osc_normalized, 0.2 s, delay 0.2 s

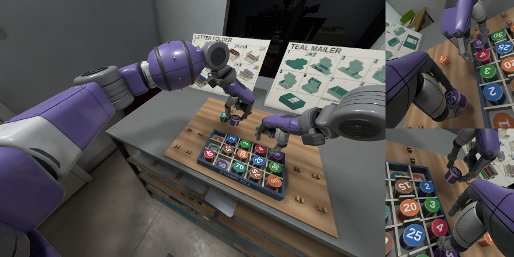R 513 -54 75, 0 0 -100, 70 72 0, 28, tips 15 17 124, 14 76 125, 6 44 67, -10 42 59. L 575 57 98, 0 0 -100, -32 95 -1, 17, tips 15 -23 124, 15 -67 125, 6 -44 65, -10 -41 57. Base. Camera 178 37 399, 64 32 -70, 45 -89 0

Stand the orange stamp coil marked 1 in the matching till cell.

[0.181, -0.160, 0.002, -0.002, 0.001, 0.160, 0.38, 0.000, 0.000, 0.000, 0.000, 0.000, 0.000, 0.000, -0.002, 0.008, 0.000, -0.002, 0.007, -0.217, 0.019, 0.000, 0.002, 0.001, 0.075, 0.96, 0.000, 0.000, 0.000, 0.000, 0.000, 0.000, 0.000, 0.000, 0.000, 0.000, 0.000, 0.000, 0.000, 0.000, 0.000]
